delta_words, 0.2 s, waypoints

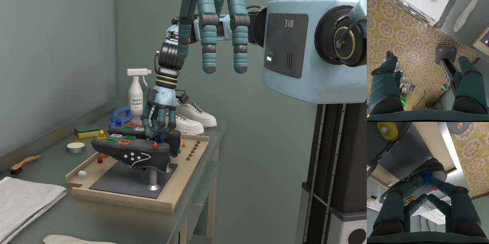R -68 330 994, -19 97 -17, 67 0 -74, 9, tips 18 -13 130, 19 12 130, -19 7 129, -19 -7 129. L 34 52 484, 0 100 0, -23 0 97, 112, tips 19 66 131, 19 -66 131, -19 -66 131, -19 66 131. Base. Camera 1413, 1 28 96, 100 -3 0

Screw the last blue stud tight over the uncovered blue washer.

R left 4 down 1 away 9 cw 33 tipleft 1 close 9t500504499i500491497m500497499r500502498 L left 1 tipaway 0 B500500500
